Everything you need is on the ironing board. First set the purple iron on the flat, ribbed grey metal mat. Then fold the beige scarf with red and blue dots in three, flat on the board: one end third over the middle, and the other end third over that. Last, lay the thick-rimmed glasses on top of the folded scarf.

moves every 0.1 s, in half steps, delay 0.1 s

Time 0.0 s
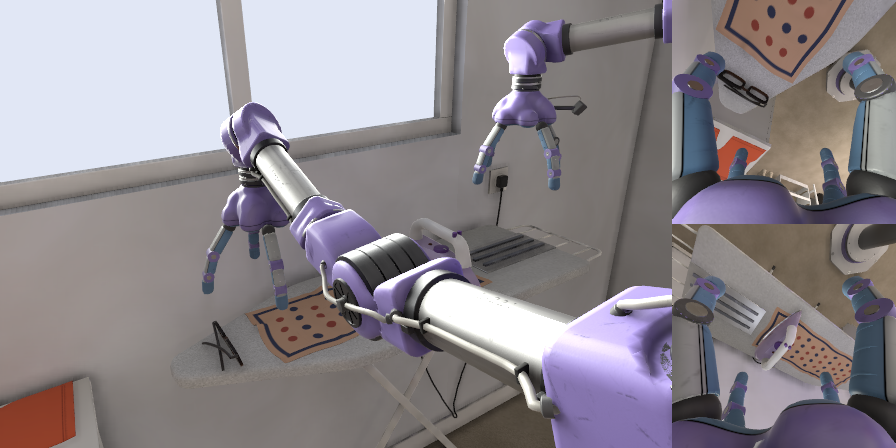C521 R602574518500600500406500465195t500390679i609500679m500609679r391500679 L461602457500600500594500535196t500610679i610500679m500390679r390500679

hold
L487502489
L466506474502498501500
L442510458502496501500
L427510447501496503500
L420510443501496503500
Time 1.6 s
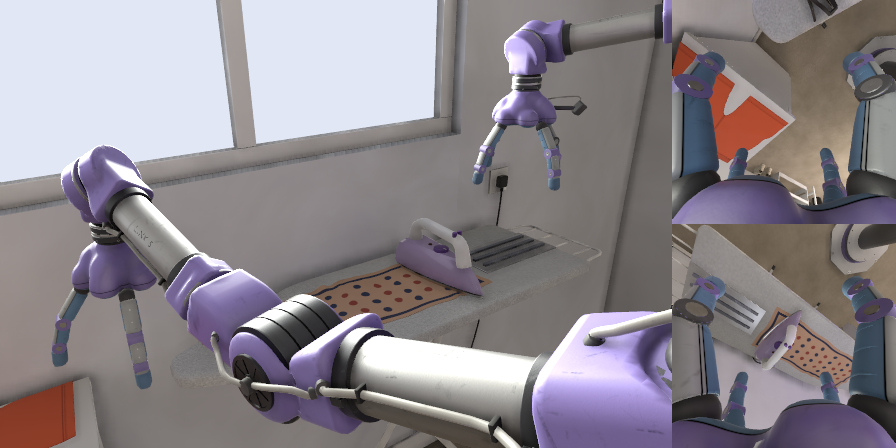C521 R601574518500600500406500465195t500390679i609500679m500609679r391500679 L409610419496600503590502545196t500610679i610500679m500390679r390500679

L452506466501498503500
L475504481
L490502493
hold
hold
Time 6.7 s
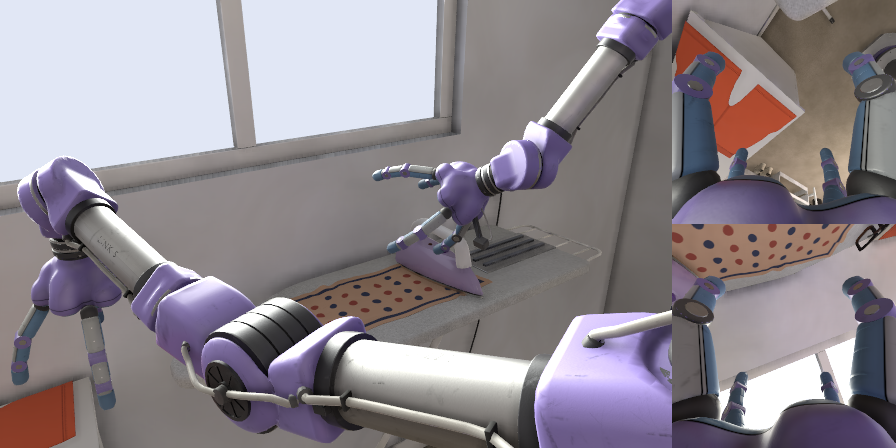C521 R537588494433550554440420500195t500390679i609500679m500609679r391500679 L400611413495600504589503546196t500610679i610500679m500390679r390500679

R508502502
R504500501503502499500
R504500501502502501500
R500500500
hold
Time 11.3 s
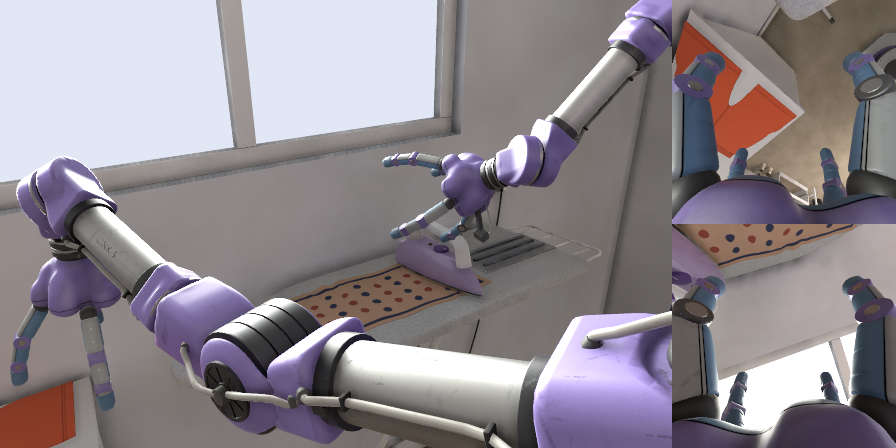C521 R542583502438545564442418502195t500390679i609500679m500609679r391500679 L400611413495600504589503546196t500610679i610500679m500390679r390500679

R526478535504512500500
R530480534504512499500
R532482533502514499500
R530486529499512498500
R532490526499512496500
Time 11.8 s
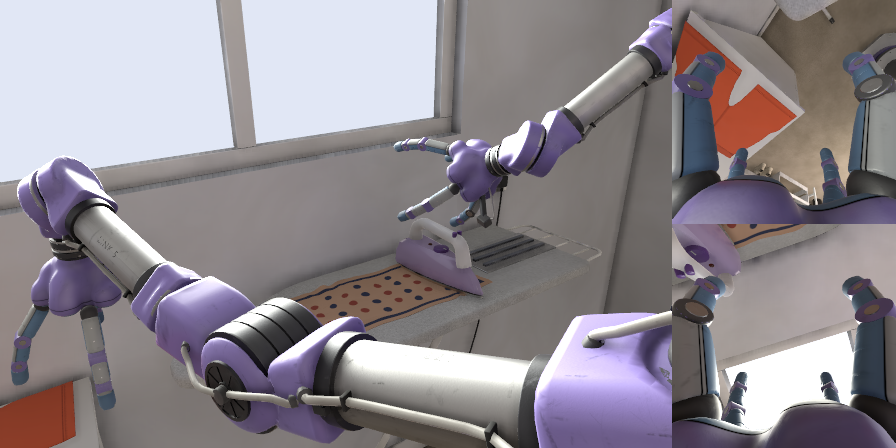C521 R550577511446543572442419506195t500390679i609500679m500609679r391500679 L400611413495600505589503546196t500610679i610500679m500390679r390500679

R533494524497510497500
R529500519494508496500
R525504514494508496500
R521506509493506494500
R519508504492502495500
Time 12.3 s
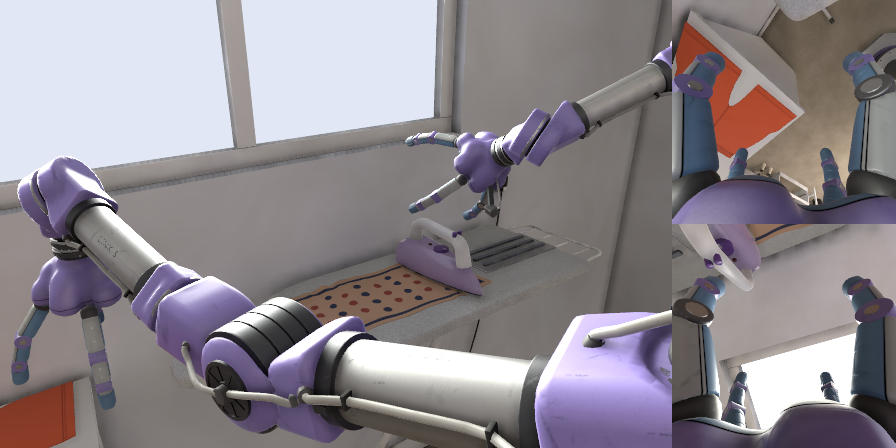C521 R558576517453548574440421513195t500390679i609500679m500609679r391500679 L400611413495600505589503546196t500610679i610500679m500390679r390500679

R516510502490500495500
R512512498490500495500
R506512493490498495500
R503512492490496497500
R502512493490494497500
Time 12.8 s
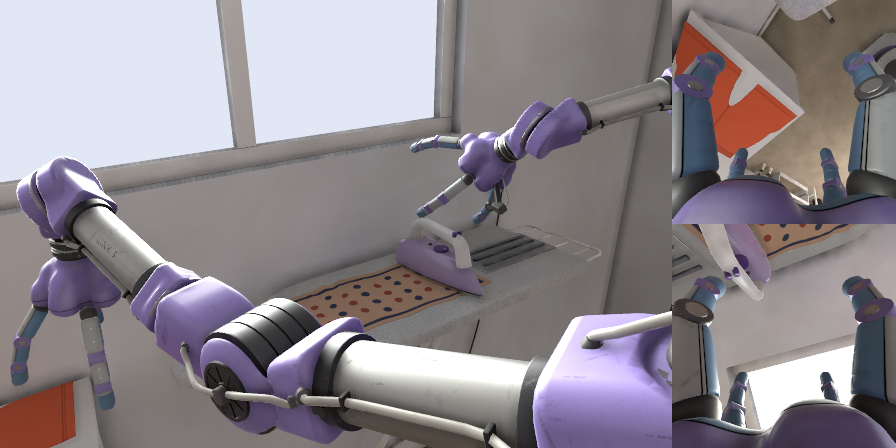C521 R561579516456557569436426520195t500390679i609500679m500609679r391500679 L400611413495600504589503546196t500610679i610500679m500390679r390500679

R498510490490494497500
R498508488493496498500
R496508491495496498500
R496506491495494498500
R497504493
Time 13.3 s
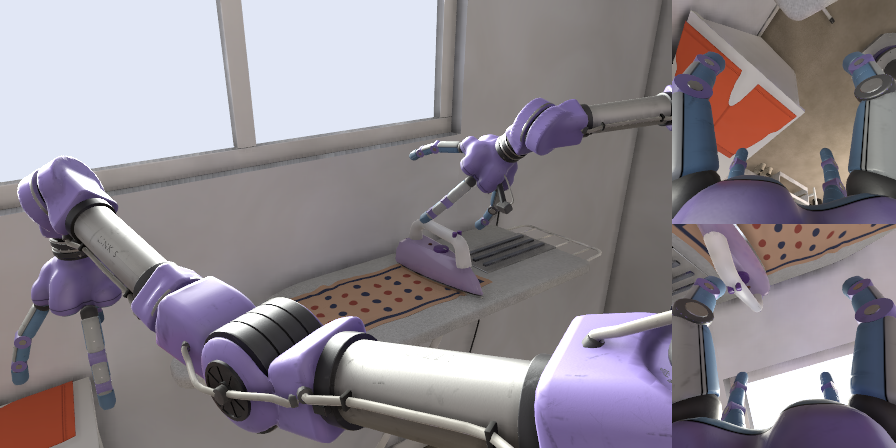C521 R561582514454563563434429523195t500390679i609500679m500609679r391500679 L400611413495600504589503546196t500610679i610500679m500390679r390500679

R499502496496498501500
hold
hold
R500502500
hold
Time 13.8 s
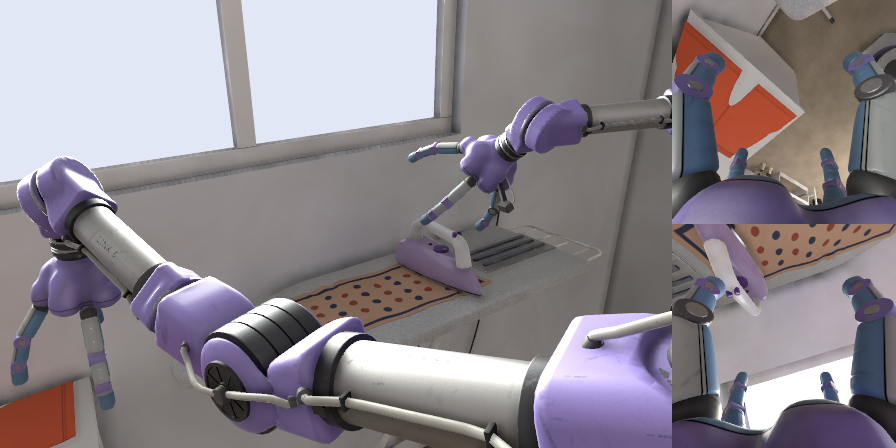C521 R560583513453564560433429523195t500390679i609500679m500609679r391500679 L400611413495600504589503546196t500610679i610500679m500390679r390500679

hold
E508500
E532501
E565502
E595503
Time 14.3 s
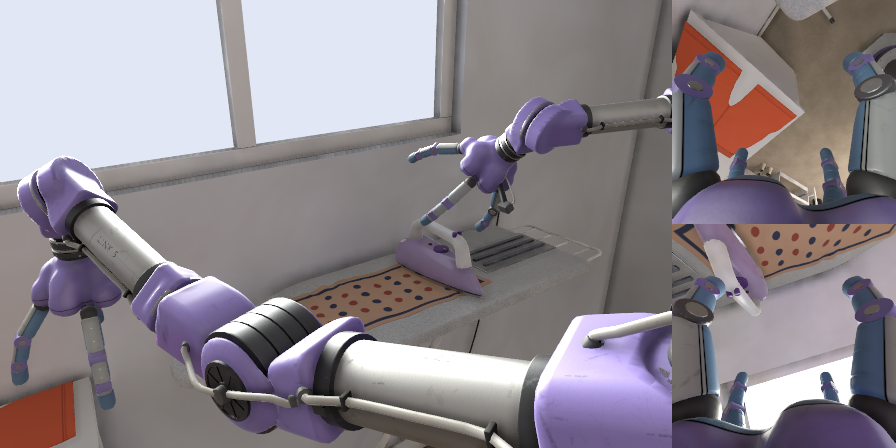C521 R560583513453564560433429523195t500390679i609500679m500609679r391500679 L400611413495600504589503546196t500610679i610500679m500390679r390500679

E612504
E610504
E589503
E556502
hold
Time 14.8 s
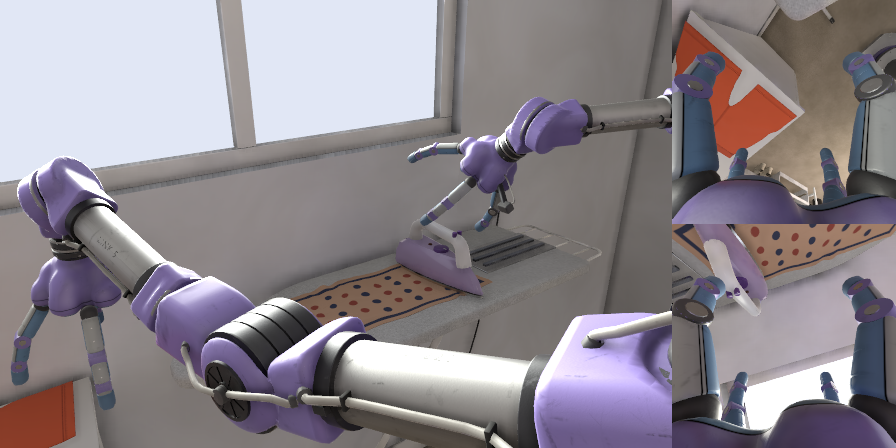C521 R560583513453564560433429523195t500390679i609500679m500609679r391500679 L400611413495600504589503546196t500610679i610500679m500390679r390500679

hold
hold
hold
hold
hold
R507500511497500497500t500506500i494500500m500494500r506500500
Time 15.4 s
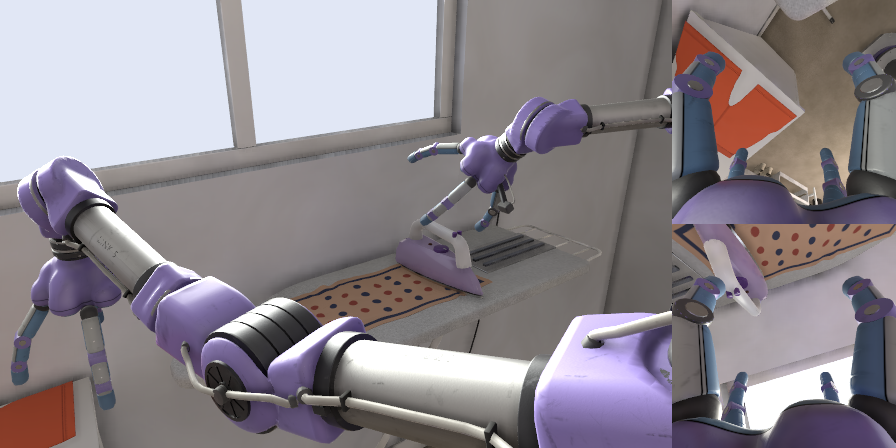C521 R560583513453564560433429523195t500390679i609500679m500609679r391500679 L400611413495600504589503546196t500610679i610500679m500390679r390500679

R513500519496500494500t500512500i488500500m500488500r512500500
R515502524494502494500
R515504524491502495500t500509500i489500500m500489500r511500500
R515504526490500492500t500506500i489500500m500489500r511500500
R515504526490500492500t500505500i489500500m500489500r511500500
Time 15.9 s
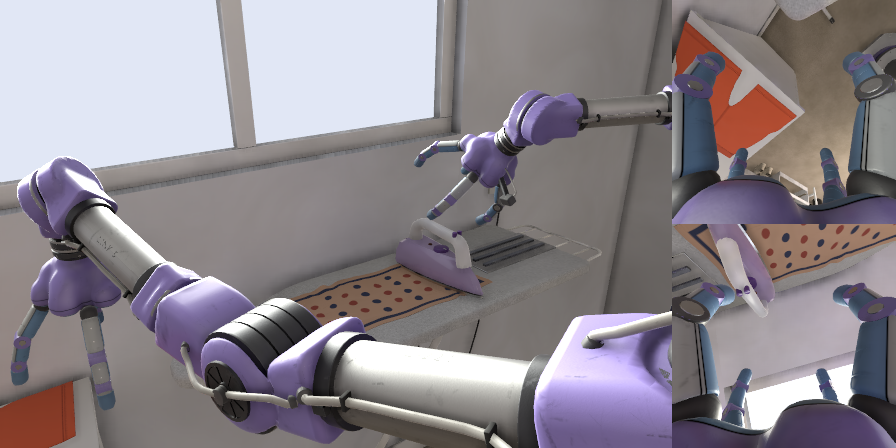C521 R563584518456570557430434527172t500404679i595500679m500595679r405500679 L400611413495600504589503546196t500610679i610500679m500390679r390500679

R513504523492500493500t500505500i489500500m500489500r511500500
R513506525489500494500t500507500i489500500m500489500r511500500
R513510525490498492500t500508500i489500500m500489500r511500500
R511508525490498492500t500508500i489500500m500489500r511500500
R513510525488498492500t500509500i489500500m500489500r511500500
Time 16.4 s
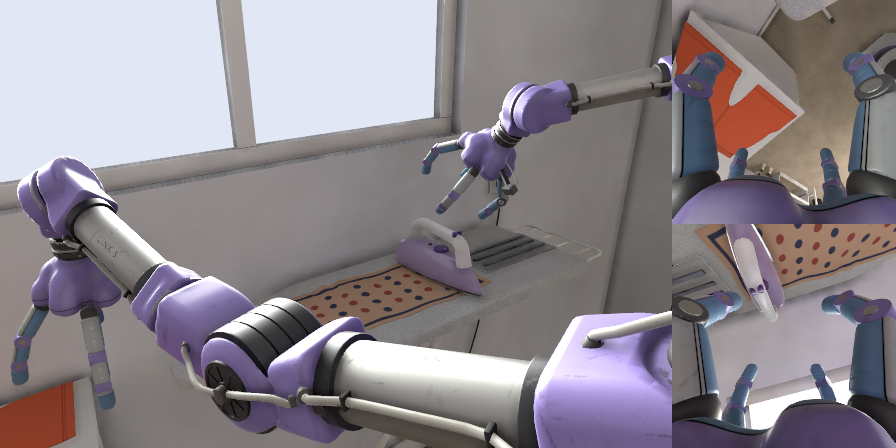C521 R567586524461577550426441532145t500414679i579500679m500579679r421500679 L400611413495600504589503546196t500610679i610500679m500390679r390500679

R512512527488496492500t500509500i488500500m500488500r512500500
R509514524490496491500t500509500i488500500m500488500r512500500
R507516523489496490500t500509500i488500500m500488500r512500500
R507516523489496490500t500509500i488500500m500488500r512500500
R506518521489496490500t500511500i488500500m500488500r512500500
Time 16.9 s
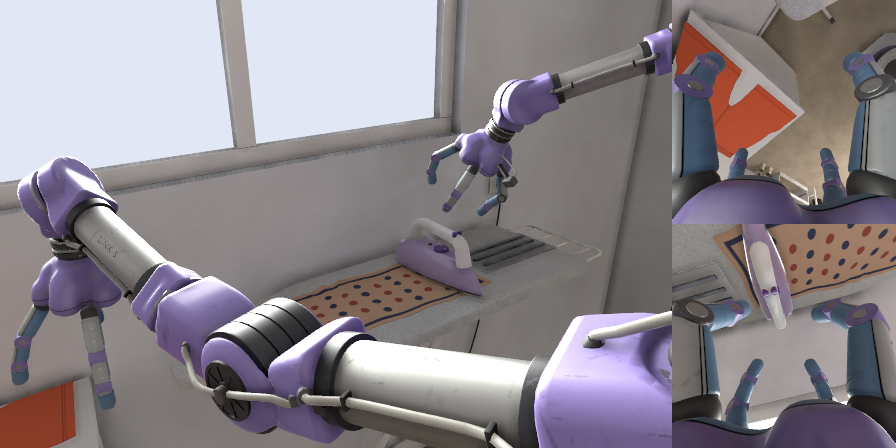C521 R570590530466585540420451536114t500428679i562500679m500562679r438500679 L400611413495600504589503546196t500610679i610500679m500390679r390500679

R504518520489494490500t500512500i494500500m500494500r506500500
R500520519489492490500t500512500i495500500m500495500r505500500
R499520516489492490500t500512500
R497522516489492490500t500506498i488500497m500488497r512500497
R495520515491490489500t500505500i499500500m500499500r501500500
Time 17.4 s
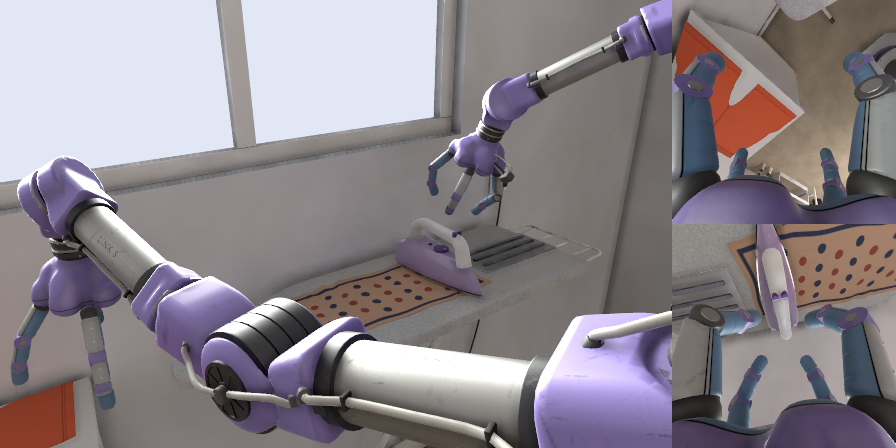C521 R570595535472591529414462535087t500445679i552500679m500552679r448500679 L400611413495600504589503546196t500610679i610500679m500390679r390500679

R493522515491490489500t500502500i501500500m500501500r499500500
R492522512491488489500
R488522511491488489500
R487520508491486489500
R485518506493486489500
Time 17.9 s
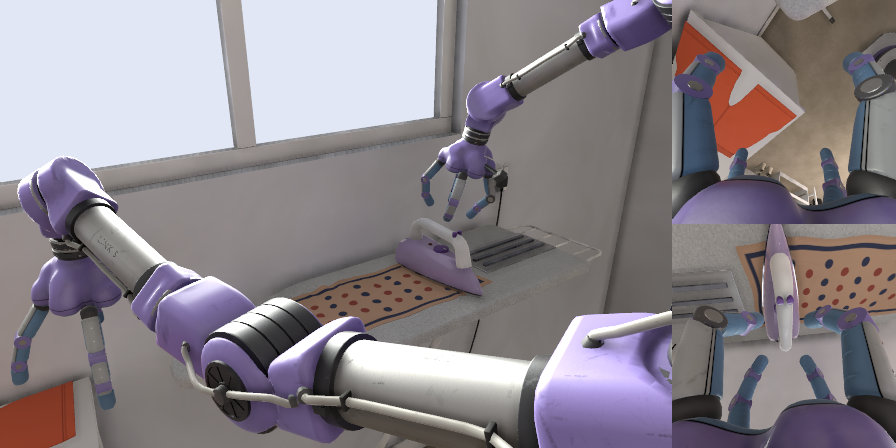C521 R568601538479596518408474528083t500448679i551500679m500551679r449500679 L400611413495600504589503546196t500610679i610500679m500390679r390500679

R491512503496492492500
hold
hold
R502500501500500500500
R500500500
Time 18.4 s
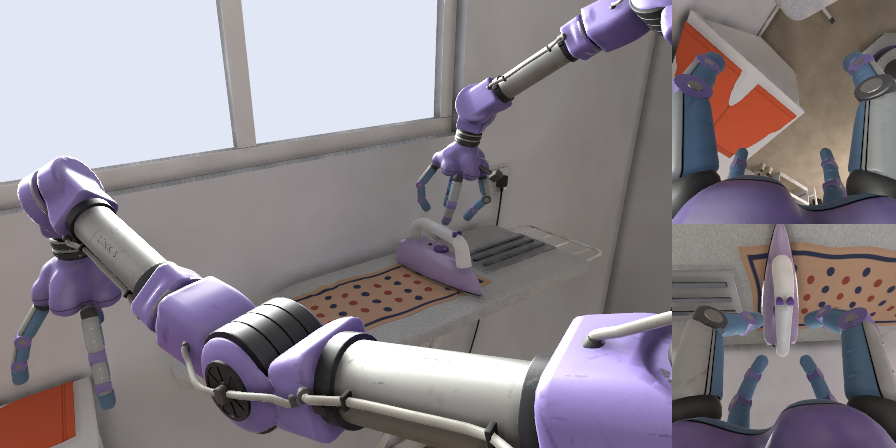C521 R567603539482597514405479524083t500448679i551500679m500551679r449500679 L400611413495600504589503546196t500610679i610500679m500390679r390500679

R500504500t500505500i495500500m500495500r505500500
R497524503502500501500
R494548506504500501500t500505500i495500500m500495500r505500500
R491562508504500499500t500505500i495500500m500495500r505500500
R491564508504500499500t500503499i496500499m500496499r504500499
R491558508504500501500t500511496i485500495m500485495r515500495
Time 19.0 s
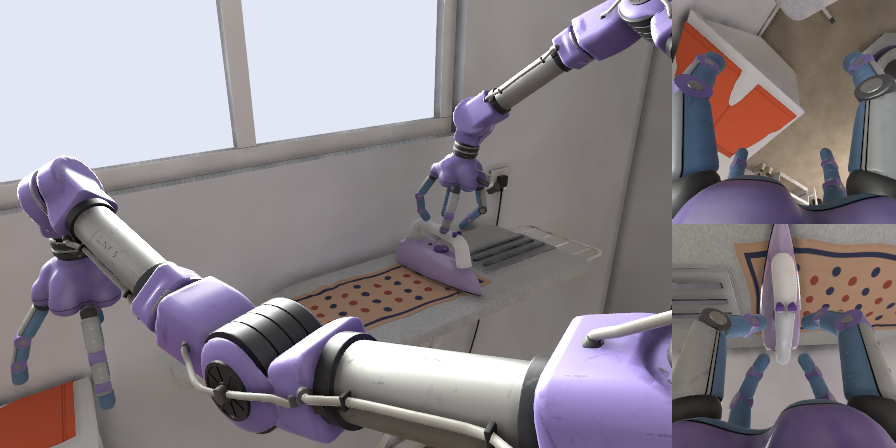C521 R566612540482597516405479523072t500454679i546500679m500546679r454500679 L400611413495600504589503546196t500610679i610500679m500390679r390500679

R494548506504500501500t500504499i495500499m500495499r505500499
R497526503504500501500t500508497i488500496m500488496r512500496
Rt500498501i501500501m500501501r499500501
R500500500t500496502i506500502m500506502r494500502
Rt500494503
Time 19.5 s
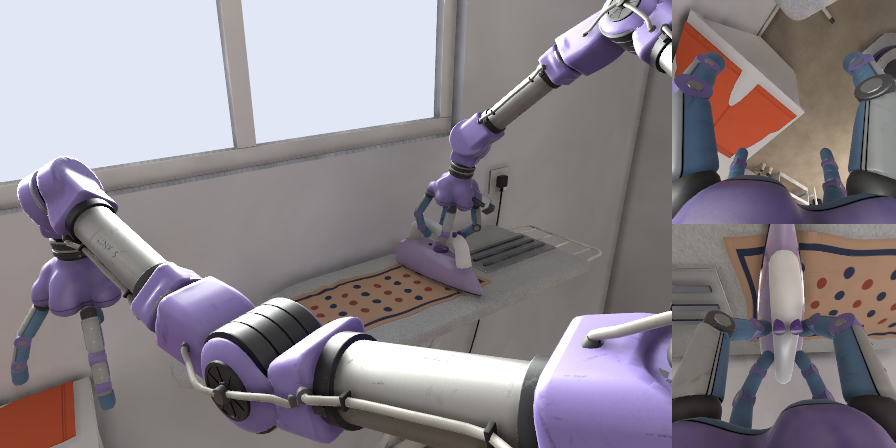C521 R564622541482597519405478523051t500463676i534500675m500534675r466500675 L400611413495600504589503546196t500610679i610500679m500390679r390500679

Rt500501501i500500502m500500502r500500502
Rt500504500i498500501m500498501r502500501
hold
Rt500504500i496500500m500496500r504500500
Rt500504500i496500500m500496500r505500500
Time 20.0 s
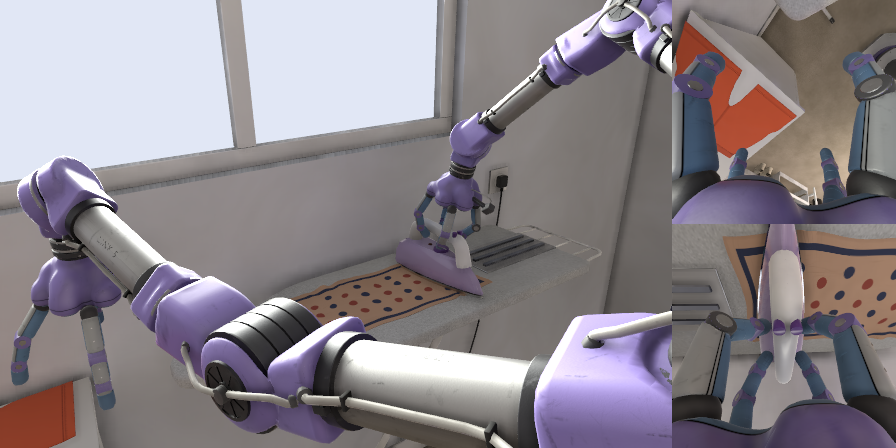C521 R564622541482597519405478523056t500462678i538500679m500538679r462500679 L400611413495600504589503546196t500610679i610500679m500390679r390500679

Ri495500500m500495500
Rt500504500i495500500m500495500r505500500
Rt500504500i495500500m500495500r505500500
Ri495500500m500495500r505500500
Rt500504501i495500500m500495500r505500500
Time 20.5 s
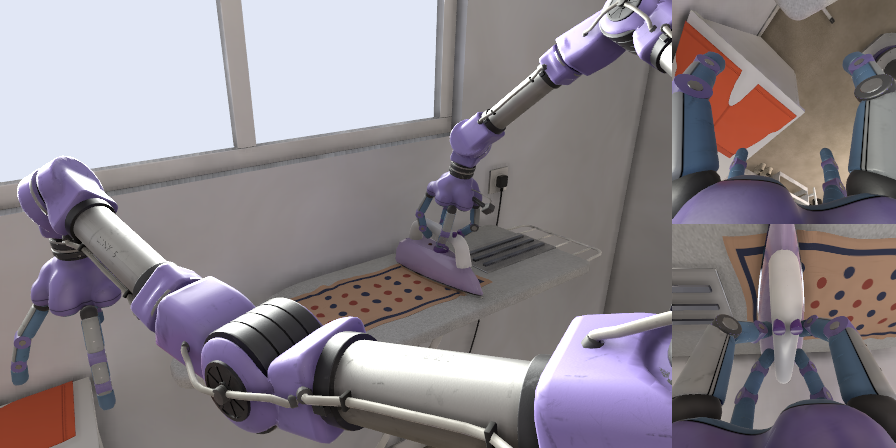C521 R564622541482597519405478523043t500468678i531500679m500531679r469500679 L400611413495600504589503546196t500610679i610500679m500390679r390500679

Rt500504501i495500500m500495500r505500500
Rt500504500i495500500m500499500r505500500
Rt500505500i495500500m500501500r500500499
Rt500505500i495500500r499500500
Rt500505500i495500500
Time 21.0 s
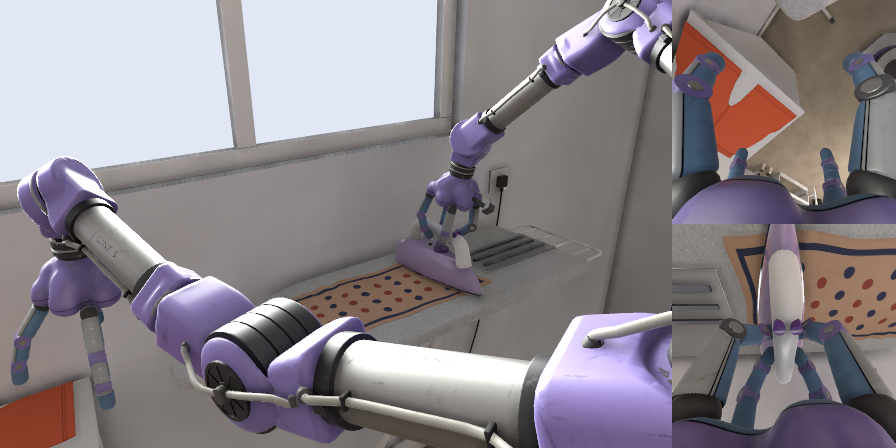C521 R564622541482597519405478523035t500474679i525500679m501529679r473500679 L400611413495600504589503546196t500610679i610500679m500390679r390500679

Rt500505500i495500500
Rt500505500i495500500
Rt500505500i499500500
Rt500508495i486500492m499486493r514500493
Rt500517489i473499483m499472485r527500485
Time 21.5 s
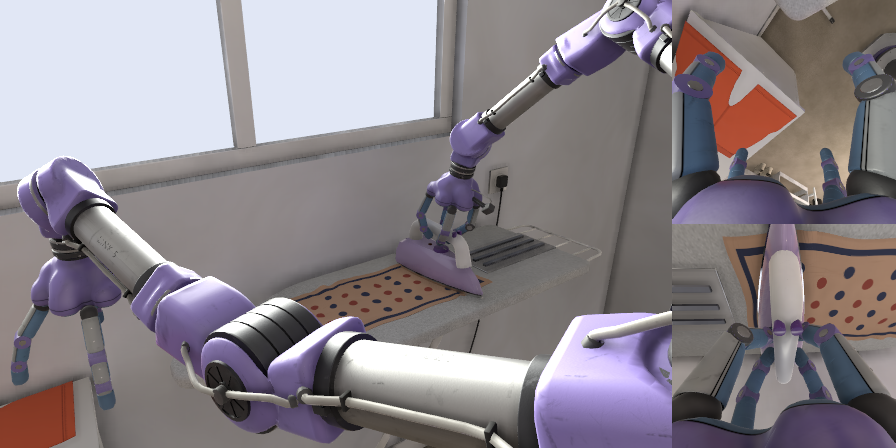C521 R564622541482597519405478523030t500480680i521500680m501530679r472500679 L400611413495600504589503546196t500610679i610500679m500390679r390500679

Rt500523483i464499473m499463477r536501477
Rt500521486i468498477m498470481r528503482
Ri477496483m497479487r519505488
Rt500514491i480496486m499479486r517505490
hold
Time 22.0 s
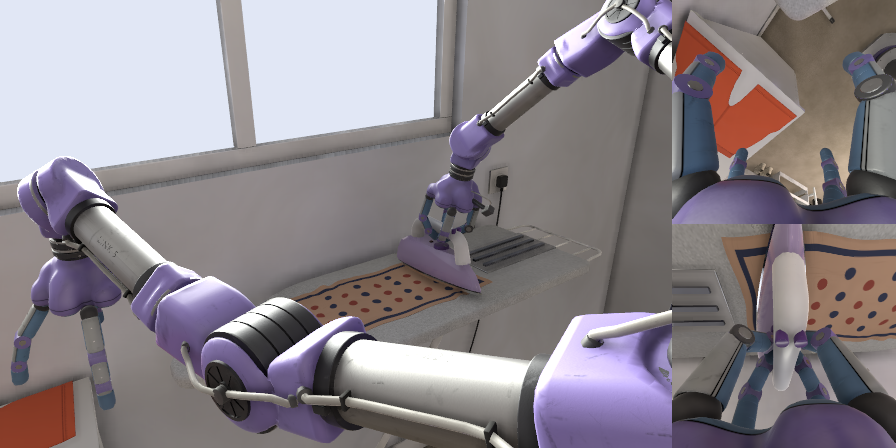C521 R564623541482597519405478523005t500490673i508502672m501514672r488497671 L400611413495600504589503546196t500610679i610500679m500390679r390500679

hold
Rm499478485
Ri479496486
Ri479495486m499477484r516505490
R500490500
R506468502t501515491m499476483r516506490
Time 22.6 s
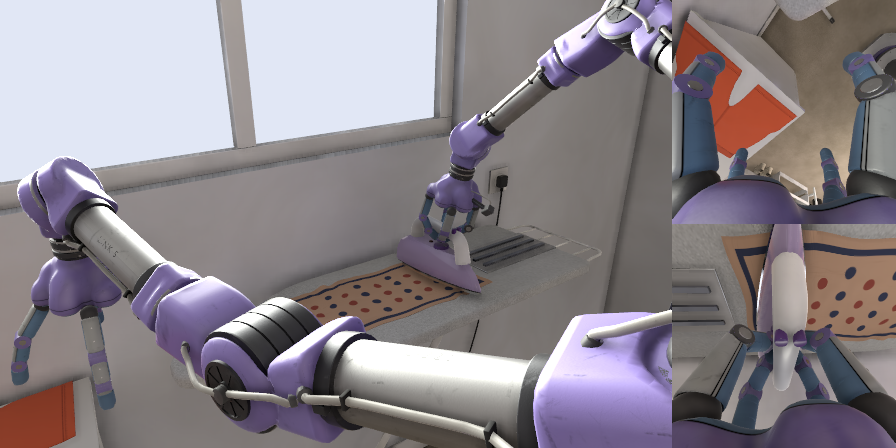C521 R564623541482597519405478523005t500489673i508501673m501514672r488497672 L400611413495600504589503546196t500610679i610500679m500390679r390500679

R513438506t501515490i479495486m500476482
R522432511500508500500t501516490
R530444516500520500500t501516490i479494486m500475481
R534468517500530500500t501516490m499474480r516506490
R532482517500536500500t501516489
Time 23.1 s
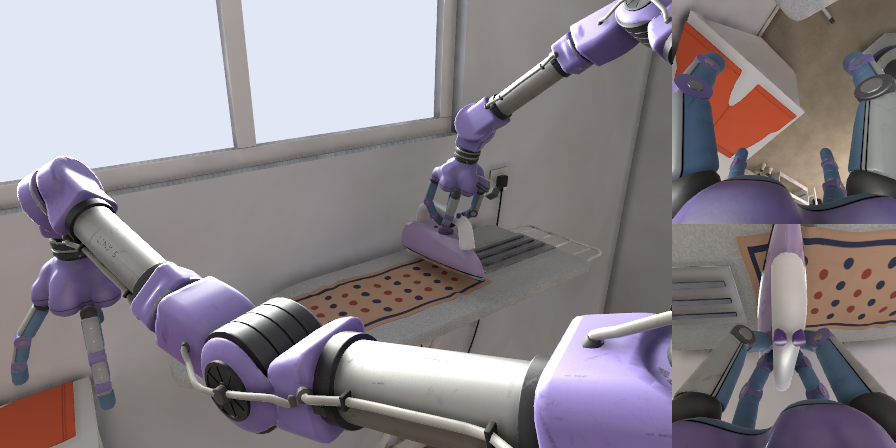C521 R568612544483597520407478529004t500489674i508501673m502513672r488498673 L400611413495600504589503546196t500610679i610500679m500390679r390500679

R536490520501538498500t501516489i479494485m499473479
R540490526501538498500t501517489
R546490528502538501500t501517489i479493485r516506490
R548492526502538501500t501517489m500473478r515506491
R548492526501538498500t501517489
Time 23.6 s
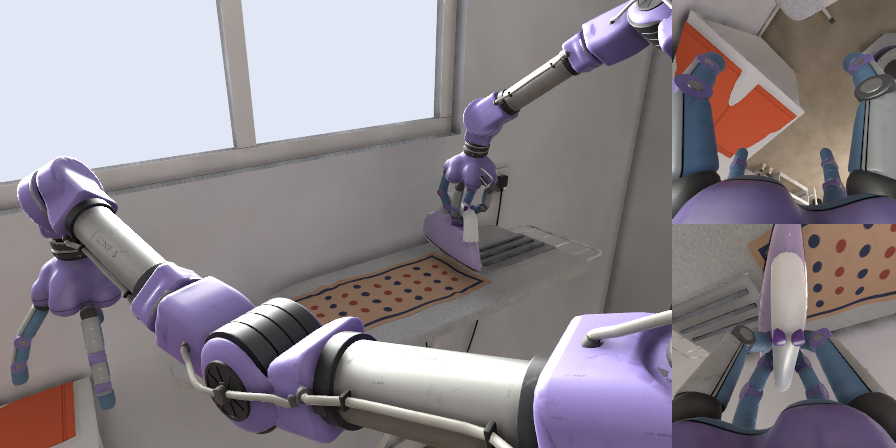C521 R579611550490597524422477558004t500489675i508500674m502513672r488498673 L400611413495600504589503546196t500610679i610500679m500390679r390500679

R546490528501538498500t501517489i479493486m499472477
R546490528501538498500t501517489
R548492526500538500500t501518488
R548492526500540500500t502518488m499472476r514506491
R548490528503540499500t502518488i479493485m498471476
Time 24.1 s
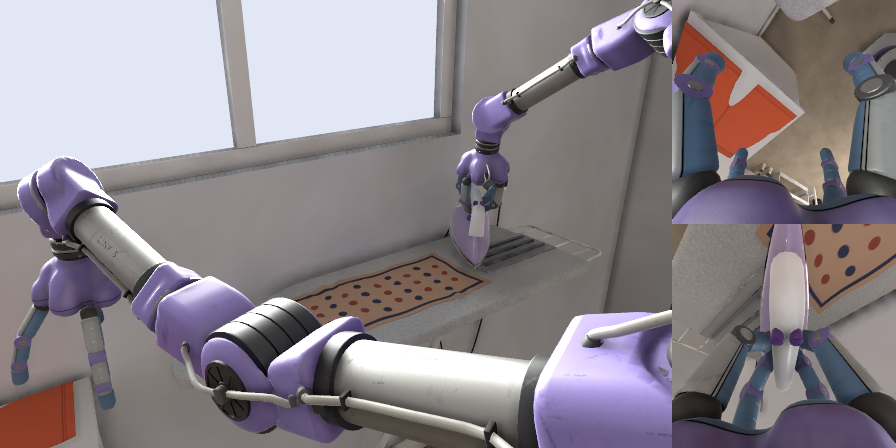C521 R592611558499597526447478582004t500489675i508500674m503512672r488498673 L400611413495600504589503546196t500610679i610500679m500390679r390500679

R546490528503538499500t502518488r514506492
R546490528501538498500t502518488m498471476
R548492528501538498500t502518488m498471475
R546490528501540498500t502519488r513505492
R548490528503540499500t502519488m497471475
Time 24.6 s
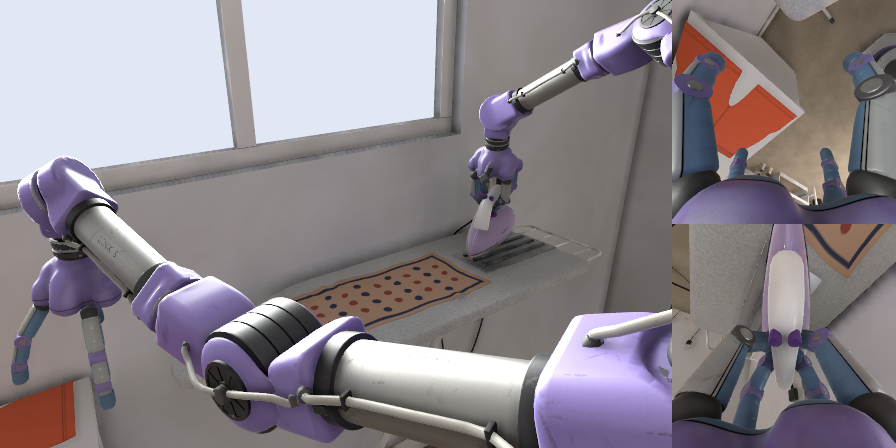C521 R607611567510597524482478596004t500488675i508499674m504512671r489499674 L400611413495600504589503546196t500610679i610500679m500390679r390500679

R548490528503540499500t502519487
R541492524500540500500t502520487i479493486m496471475
R531492521500540500500i473502479m495479487r523501483
R526494517501532498500
R527498515503524499500i473501479m495479487
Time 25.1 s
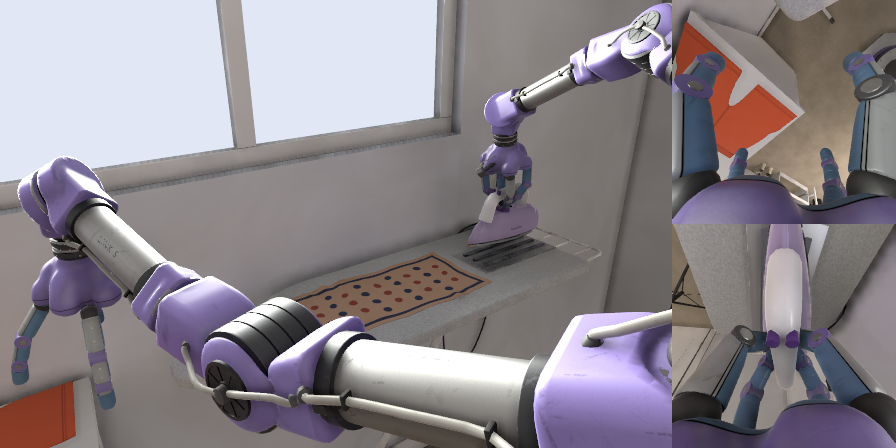C521 R617611573516597520513478597004t500488676i508499675m505511671r489499673 L400611413495600504589503546196t500610679i610500679m500390679r390500679

R523510512503514499500r522501483
R518526508m495477485
R511522506
hold
hold
